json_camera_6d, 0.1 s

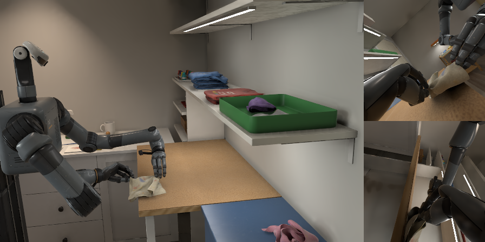R -240 268 1535, 94 34 5, 15 -54 83, 0, tips 15 43 123, 24 50 125, 6 52 126, -13 48 121. L -113 256 1557, 12 91 -39, -9 40 91, 0, tips 18 -45 121, 25 -60 123, 6 -53 126, -13 -53 121. Base. Camera 1463, -4 -97 -22
{"right": {"position": [-0.240, 0.268, 1.535], "rotation": [-0.310, 0.770, 0.558, 0.154, -0.538, 0.829], "gripper": 0.000, "thumb": [0.015, 0.043, 0.123], "index": [0.024, 0.050, 0.125], "middle": [0.006, 0.052, 0.126], "ring": [-0.013, 0.048, 0.121]}, "left": {"position": [-0.113, 0.256, 1.557], "rotation": [-0.988, 0.076, -0.132, -0.091, 0.400, 0.912], "gripper": 0.000, "thumb": [0.018, -0.045, 0.121], "index": [0.025, -0.060, 0.123], "middle": [0.006, -0.053, 0.126], "ring": [-0.013, -0.053, 0.121]}, "base": [0.000, 0.000, 0.000]}

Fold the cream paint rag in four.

{"right": {"position": [-0.242, 0.272, 1.552], "rotation": [-0.306, 0.799, 0.518, 0.155, -0.494, 0.855], "gripper": 0.000, "thumb": [0.021, 0.072, 0.108], "index": [0.022, 0.033, 0.116], "middle": [0.006, 0.039, 0.119], "ring": [-0.013, 0.048, 0.121]}, "left": {"position": [-0.115, 0.259, 1.573], "rotation": [-0.988, 0.075, -0.132, -0.088, 0.423, 0.902], "gripper": 0.000, "thumb": [0.021, -0.067, 0.109], "index": [0.024, -0.050, 0.119], "middle": [0.006, -0.041, 0.120], "ring": [-0.013, -0.053, 0.121]}, "base": [0.000, 0.000, 0.000]}
